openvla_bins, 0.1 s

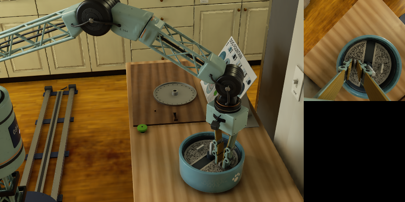R 262 217 1427, 3 83 55, -67 -39 63, 21. Base. Camera 1079, -3 -83 -55

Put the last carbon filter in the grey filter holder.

128 121 124 128 128 128 30 128 128 128
